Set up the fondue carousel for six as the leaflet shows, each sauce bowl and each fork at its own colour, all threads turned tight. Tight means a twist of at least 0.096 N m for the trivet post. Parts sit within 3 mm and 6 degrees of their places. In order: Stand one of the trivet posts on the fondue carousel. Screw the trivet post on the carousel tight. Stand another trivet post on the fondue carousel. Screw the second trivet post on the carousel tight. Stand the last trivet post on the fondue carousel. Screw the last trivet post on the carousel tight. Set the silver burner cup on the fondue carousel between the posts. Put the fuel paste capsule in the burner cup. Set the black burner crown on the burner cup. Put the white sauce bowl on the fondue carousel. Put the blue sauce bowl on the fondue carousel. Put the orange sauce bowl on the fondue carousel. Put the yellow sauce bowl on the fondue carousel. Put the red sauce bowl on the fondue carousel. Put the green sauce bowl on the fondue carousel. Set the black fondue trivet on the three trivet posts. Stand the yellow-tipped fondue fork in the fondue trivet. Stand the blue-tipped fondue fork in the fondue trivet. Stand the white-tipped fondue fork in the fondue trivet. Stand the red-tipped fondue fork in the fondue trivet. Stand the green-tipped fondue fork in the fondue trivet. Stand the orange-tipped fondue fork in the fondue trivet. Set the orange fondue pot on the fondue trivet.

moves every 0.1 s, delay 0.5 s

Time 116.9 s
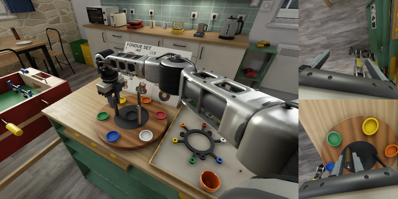C538 R461603376500600500538500593027e518542331 L391557243500600500582500557110e384524174 E466537

R500500500501445500500
R500500501500445500500
R500500501500444500500
R500500500500444500500
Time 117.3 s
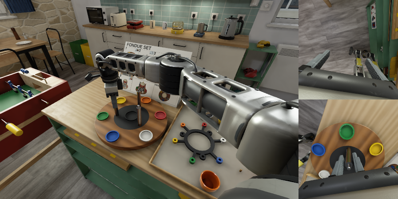C538 R461603376500600500457500590027e518542331 L391557243500600500582500557110e384524174 E466537

R500500500500448500500
R500500500500468500500
R500500499500488500500
hold
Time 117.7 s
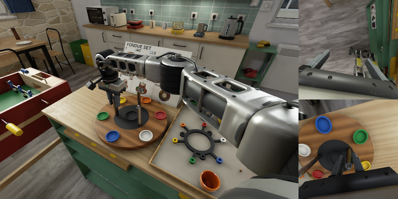C538 R461603376500600500404500529027e518541332 L391557243500600500582500557110e384524174 E466537

R500500500
hold
hold
R500500500500500500473
